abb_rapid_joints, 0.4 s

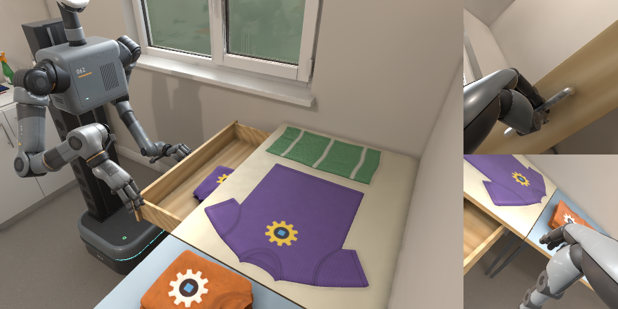R joints 9 30 -6 120 22 -87 22, 553 -288 250, 0 0 -100, 100 0 0, 96, tips 17 -13 122, 29 106 123, 6 107 125, -18 107 121. L joints -36 3 -23 90 12 47 -18, 401 177 45, 90 0 -43, -43 0 -90, 0, tips 16 -38 122, 24 -48 124, 6 -46 121, -13 -48 120. Torso joints 602. Base. Camera 1237 -702 911, -45 68 -57, 84 54 -2
T_ROB_R: MoveAbsJ [9.3,30.0,-5.7,120.5,21.7,-87.3,21.5], vmax, fine, tool0;
T_ROB_R: g_MoveTo 96.0;
T_ROB_R: Set_thumb [16.8,-12.7,121.9];
T_ROB_R: Set_index [29.1,106.0,123.5];
T_ROB_R: Set_middle [5.6,107.0,124.6];
T_ROB_R: Set_ring [-18.0,106.8,121.1];
T_ROB_L: MoveAbsJ [-35.5,2.8,-23.3,90.0,12.5,47.3,-18.4], vmax, fine, tool0;
T_ROB_L: g_MoveTo 0.0;
T_ROB_L: Set_thumb [16.1,-38.4,121.9];
T_ROB_L: Set_index [23.6,-48.4,123.6];
T_ROB_L: Set_middle [5.6,-46.3,121.4];
T_ROB_L: Set_ring [-12.6,-47.7,120.5];
Set_torso [602.4];
Set_base [0.0,0.0,0.0];

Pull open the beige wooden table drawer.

T_ROB_R: MoveAbsJ [9.0,30.0,-5.6,120.7,21.7,-87.3,21.5], vmax, fine, tool0;
T_ROB_L: MoveAbsJ [-37.7,3.1,-23.9,91.4,11.9,47.9,-18.4], vmax, fine, tool0;
T_ROB_L: Set_thumb [21.5,-71.7,103.8];
T_ROB_L: Set_index [21.6,-29.5,113.7];
T_ROB_L: Set_middle [5.6,-42.1,119.0];
T_ROB_L: Set_ring [-12.6,-43.8,118.5];
